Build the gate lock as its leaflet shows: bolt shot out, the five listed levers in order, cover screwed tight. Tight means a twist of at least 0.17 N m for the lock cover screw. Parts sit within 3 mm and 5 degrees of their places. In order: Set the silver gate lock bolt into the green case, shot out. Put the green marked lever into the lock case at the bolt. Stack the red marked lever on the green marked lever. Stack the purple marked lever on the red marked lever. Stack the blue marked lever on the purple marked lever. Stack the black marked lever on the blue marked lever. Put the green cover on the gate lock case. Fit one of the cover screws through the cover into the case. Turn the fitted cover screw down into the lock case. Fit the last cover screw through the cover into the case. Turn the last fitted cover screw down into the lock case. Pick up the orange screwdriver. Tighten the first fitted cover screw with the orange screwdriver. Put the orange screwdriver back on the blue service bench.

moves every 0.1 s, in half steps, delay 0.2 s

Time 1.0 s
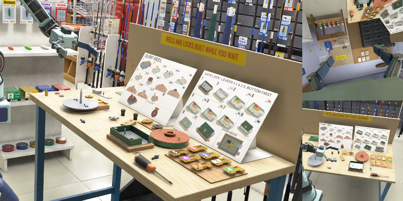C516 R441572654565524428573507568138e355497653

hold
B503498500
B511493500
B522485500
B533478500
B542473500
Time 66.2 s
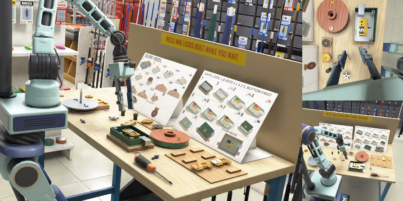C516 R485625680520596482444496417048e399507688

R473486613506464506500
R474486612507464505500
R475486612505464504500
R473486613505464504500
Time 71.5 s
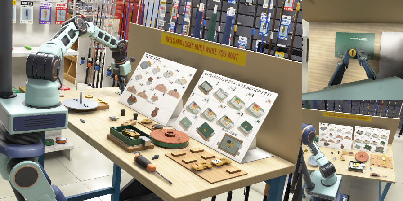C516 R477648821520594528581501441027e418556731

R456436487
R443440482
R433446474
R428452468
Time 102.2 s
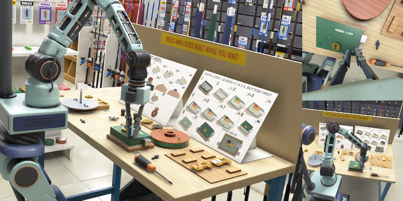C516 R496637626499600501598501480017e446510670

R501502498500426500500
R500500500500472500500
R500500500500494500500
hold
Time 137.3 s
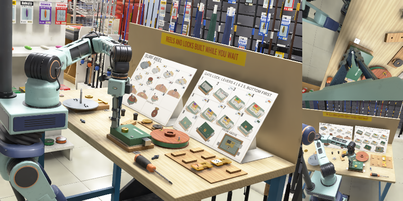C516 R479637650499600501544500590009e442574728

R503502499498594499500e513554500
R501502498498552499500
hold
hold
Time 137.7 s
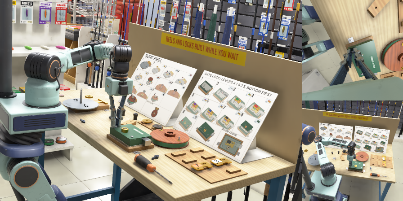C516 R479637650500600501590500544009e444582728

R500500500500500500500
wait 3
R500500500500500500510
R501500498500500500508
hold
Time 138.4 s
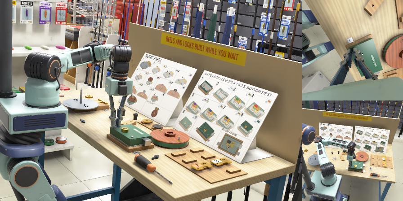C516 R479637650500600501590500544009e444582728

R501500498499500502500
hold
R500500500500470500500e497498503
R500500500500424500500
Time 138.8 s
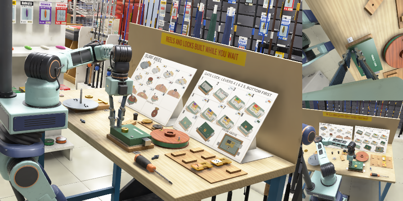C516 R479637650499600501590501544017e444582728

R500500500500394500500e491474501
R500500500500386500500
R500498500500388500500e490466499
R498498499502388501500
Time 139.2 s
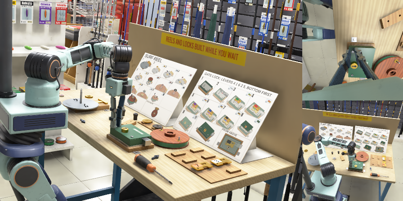C516 R479637650499600500541500591017e442577729

R498500499500386500500e488462498
R500500500500386500500e488466498
R499500502500386500500
R500500500502386501500e489458494
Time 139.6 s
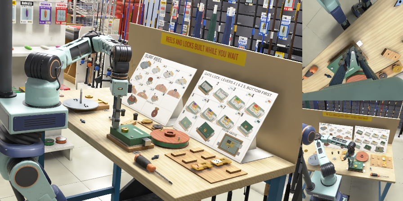C516 R479637650499600500449499586017e440569728

R500500500500388500500
R502500501500388500500e488460492
R500498500500384500500
R500500500500386500500e487456489
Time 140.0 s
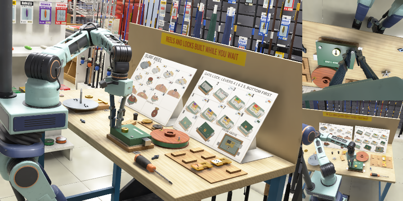C516 R479637650499600501402499520017e437559726

R500500500500386500500
R500500500500386500500e489454483
R498498499500386500500
R500498500500386500500e486452478
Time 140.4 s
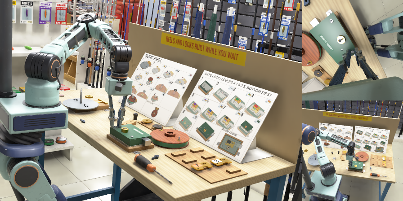C516 R479637650500600501415500447017e435549723

R500500500499388502500
R500500500499386502500e487450472
R500500500500388500500e485450469
R500500500500386500500
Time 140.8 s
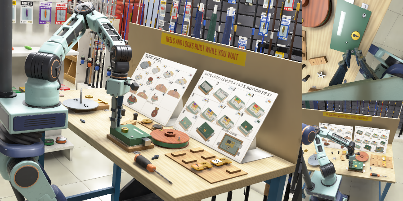C516 R479637650499600501483500401017e432537718

R500500500500388500500e487446459
R500498500500384500500
R500498500500386500500e486446450
R500500500500386500500
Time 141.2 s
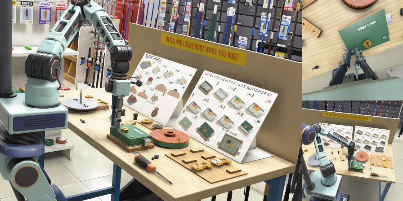C516 R478637650499600501564501423017e429525708

R500500500500386500500e488450443
R500500500500386500500
R500500500500386500500e489454435
R500502500500388500500
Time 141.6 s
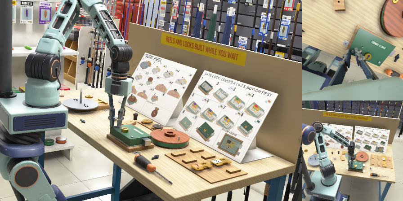C516 R478637650499600501600501508017e426514695

R500502500500416500500
R500500500500462500500
hold
hold
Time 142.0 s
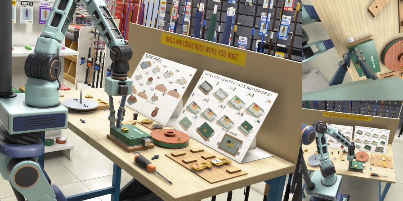C516 R478637650499600501584500554017e425507684

R500500500500502500483
hold
hold
hold
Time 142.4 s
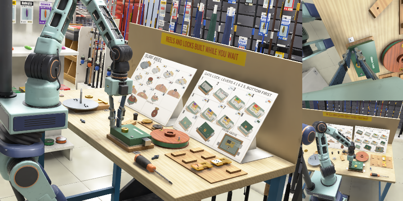C516 R478637650499600501584500554010e425507684

hold
hold
hold
R500500500500530500500e499496491
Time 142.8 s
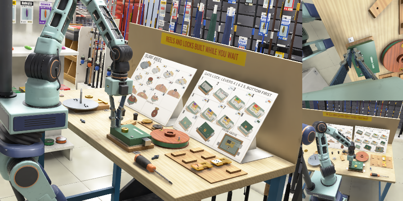C516 R478637650499600501584500554009e425507684

R501502498500574500500
R501502498500604500500
R501502498498612499500e508542573
R499502497498616499500
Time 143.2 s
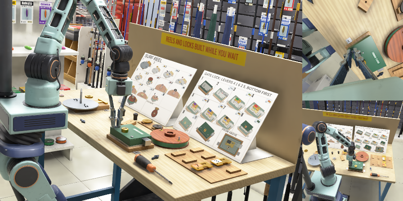C516 R479637650499600501599501511009e426509687

R498502499497616501500e513556577
R498502499497616501500
R498502499497614501500e515562567
R498502499499614502500e517562561
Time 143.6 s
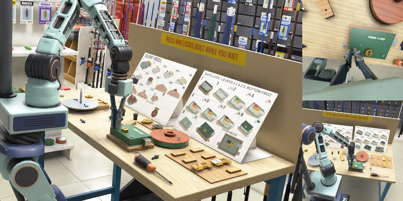C516 R479637650500600501573501431009e428519702

R498502499500616500500
R498502499500614500500e514562550
R498502499499612502500
R497502501499614502500e514560539
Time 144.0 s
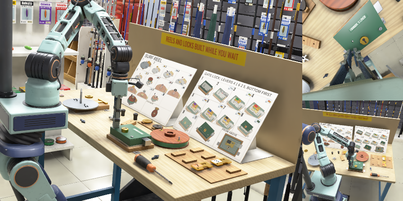C516 R479637650500600501496501400009e431532714

R497502501499614502500
R497502501498614499500e510558531
R497502501498614499500
R497502501500612500500e513554524
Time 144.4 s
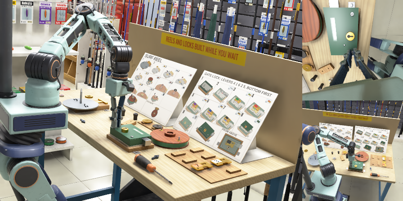C516 R479637649500600501422500437009e434544721

R497502501500616500500
R499502502500616500500e515552518
R499502502500614500500
R499502502500612500500e512548513
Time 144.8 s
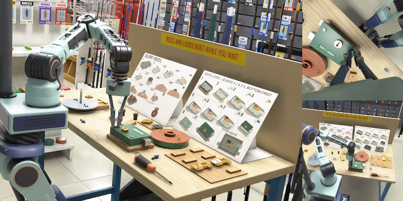C516 R479637649500600500404500528009e437555725

R499502502500612500500
R499502502500614500500e511548510
R501502503500616500500
R502502501498616499500e511546506
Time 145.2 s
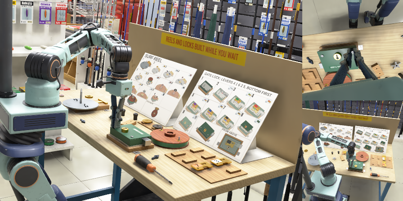C516 R479637649499600501447499585009e439564727

R502502501498614499500
R502502501498614499500e509544503
R502502501498612499500
R502502501498614499500e508542503
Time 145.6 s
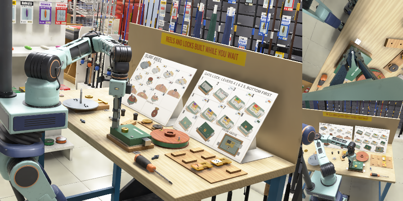C516 R479637650499600501531499595009e441573728

R503502499498614499500e516556497
R501502498498584499500e513556498
R501500498500538500500
hold
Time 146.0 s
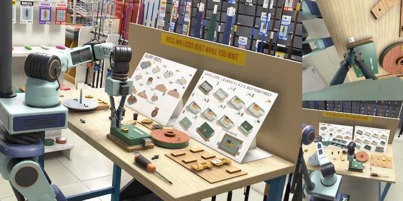C516 R479637650500600501588500547009e444583728

hold
R501500498498498499510
R501500498498498499508
hold
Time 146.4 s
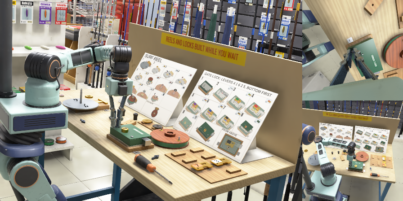C516 R479637650500600501590500544010e444583728

hold
R500500500499490502500
R500498500499450502500e498490499
R499498502502408501500
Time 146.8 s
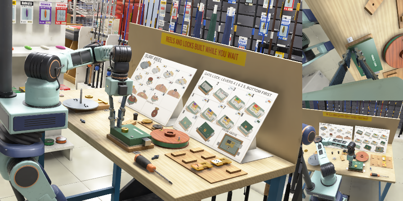C516 R479637649499600500589500546017e444583728

R499498502502390501500e491466501
R500498500500388500500
R500500500500388500500e490466499
R500500500502388501500e491468501
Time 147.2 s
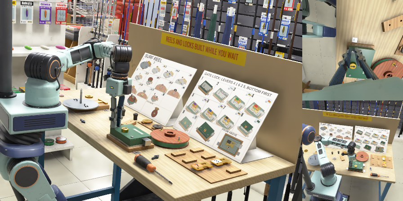C516 R479637650499600500533500594017e442577729

R500500500500390500500
R500500500500388500500e489462496
R500500500500386500500
R500500500500388500500e489464494
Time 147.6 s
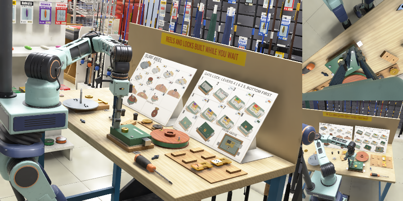C516 R479637650499600500443499582017e440569728

R498498499502388501500
R500498500502388501500e493460491
R502500501500388500500
R500500500500390500500e484454490
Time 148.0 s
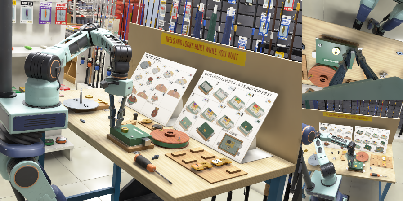C516 R479637650499600501402499522017e438559726

R498500499500388500500e486454486
R500500500500388500500
R499500502500388500500e485452482
R500498500500390500500
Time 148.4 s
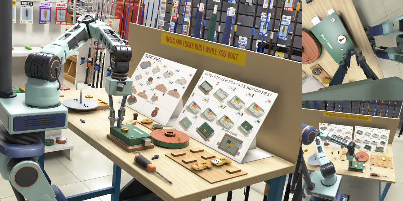C516 R479637650499600501418500442017e435549723

R500500500500386500500e487452476
R500500500500386500500
R500500500499388502500e487450470
R500498500500390500500e488450468
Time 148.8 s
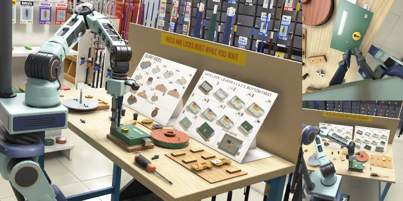C516 R479637650500600501499501400017e432538718

R500498500500388500500
R498500499500388500500e486446457
R500500500500388500500
R500500500500388500500e486448449
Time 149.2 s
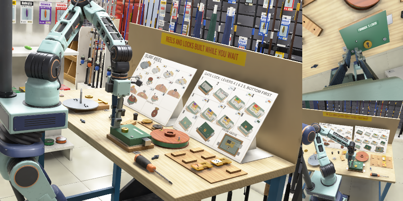C516 R478637650499600501574501433017e429526709

R502500501500390500500
R500500500500390500500e487450440
R500500500500388500500
R500502500500400500500e491460442
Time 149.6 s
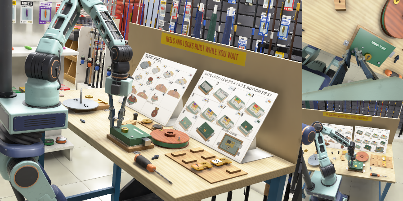C516 R478637650499600501600501500017e427515697

R502502501500440500500
hold
hold
R498500499501502498483
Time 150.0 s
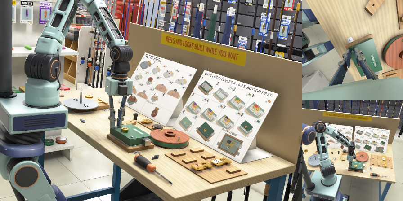C516 R479637650499600501589501546017e426509688

hold
R500500500500500500500
hold
hold
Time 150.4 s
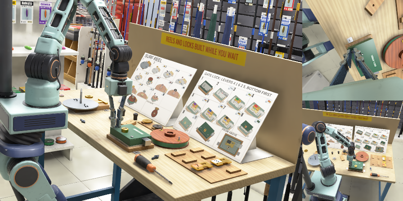C516 R478637650500600501589500545009e426509688

hold
hold
R500500500500530500500e499500502
R498500499500578500500
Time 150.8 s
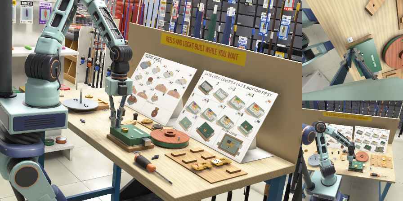C516 R478637650499600501589500546009e426509688

R498500499500610500500
R498500499499616502500e511550572
R498500499499618502500
R498500499497620501500e513560570
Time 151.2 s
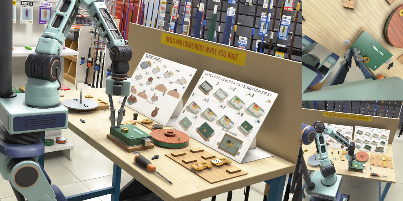C516 R479638650500600501597501477009e427515697

R498500499497620501500e514564569
R498500499499618502500e517564561
R498500499500616500500
R498500499500618500500e513562547
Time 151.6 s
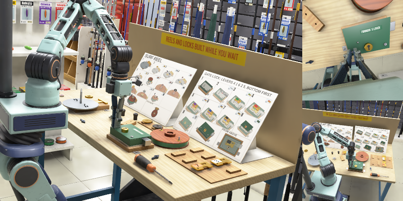C516 R479638650500600501533501406009e430528710

R498500499499618502500
R497498501499618502500e513560536
R497498501498620499500
R497498501498616499500e511556529
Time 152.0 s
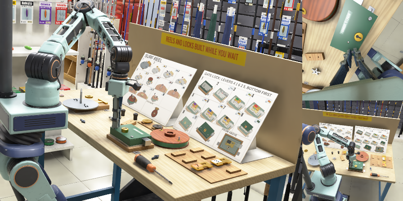C516 R479638650499600501457501410009e433540719

R497498501500618500500
R497498501500620500500e514554520
R497498501500618500500
R497498501500618500500e512550515
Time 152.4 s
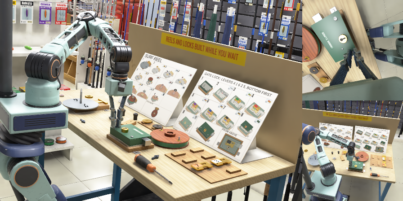C516 R479638649500600500403500476009e436552724

R497498501500618500500
R499498502500618500500e514548509
R499498502500618500500
R499498502498618499500e511548506
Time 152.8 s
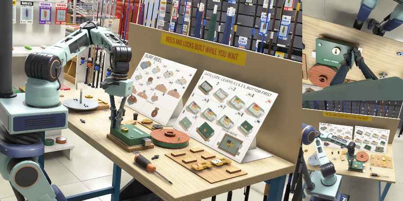C516 R479638649500600501420499561009e439562727

R499498502498618499500
R500498500498618499500e512544502
R500498500500618500500
R500498500498618499500e511542500
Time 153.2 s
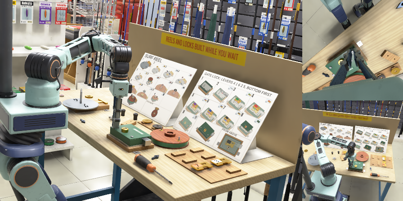C516 R479638650500600501496499600009e441572728

R500498500498618499500
R500498500498616499500e509538499
R500498500500588500500
R500498500499542502500
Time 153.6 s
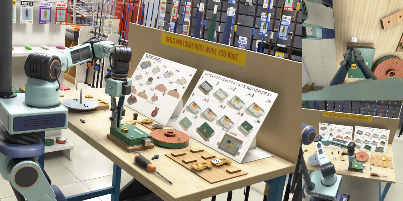C516 R479638650500600501580500560009e443580729

hold
hold
hold
hold
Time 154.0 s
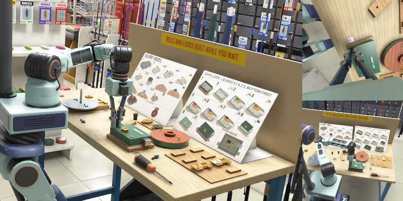C516 R479638650499600501585500552009e444582728

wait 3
R500496500500500500517
R500494500
R500490500
R500490500
hold
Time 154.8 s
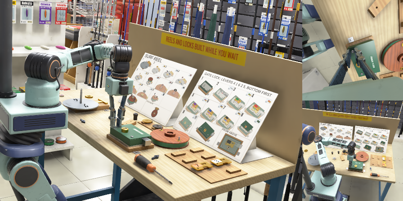C516 R479636650499600501585500552026e444581728

hold
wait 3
R500502500
hold
hold
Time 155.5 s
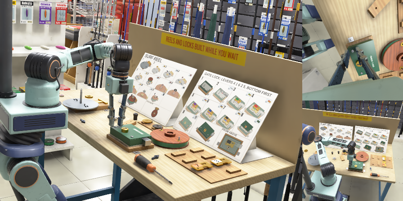C516 R479636650499600501585500552026e444580728

hold
R500488500500500500522
R501476496498500499500
R508466484495500496500
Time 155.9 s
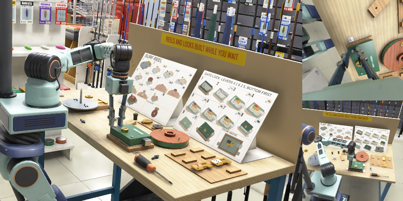C516 R479635650499600501585500552026e444580728

R516464465490500492500e515494493
R529476440483498488500e529506485
R541492419478496484500e539518480
R546502406474494483500e541526479
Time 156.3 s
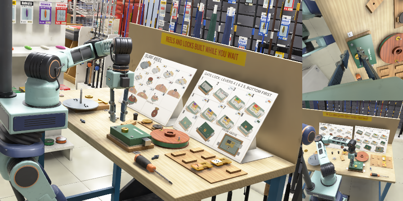C516 R483628642505600493585499553042e447578726

R548506400471494479500e540536478
R550506401471496479500e537538479
R550506399469496479500
R550506399469494479500
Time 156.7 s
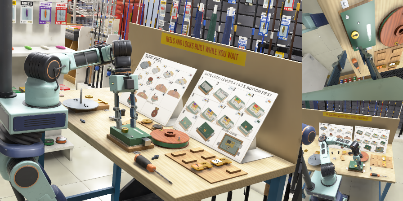C516 R493629621519595475583498556048e457584721

R548506400469494481500e537554466
R546510406471496481500e532564469
R541516419474498483500e522560474
R529526442481498487500
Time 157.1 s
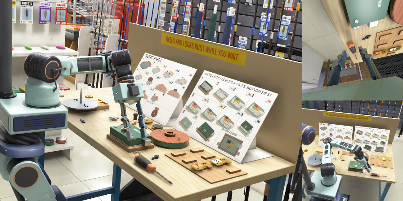C516 R503631600532584457581500559048e465594714

R516534467490498492500e504524495
R507530487e499500504
R501522498e495490509
R499512502498500499500e492496506
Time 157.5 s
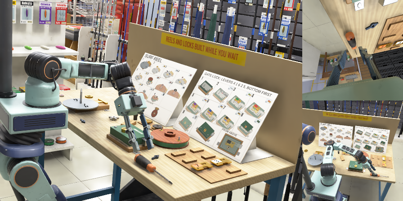C516 R508637591538578450580500560048e467599712

Re495500502
hold
hold
R501508504
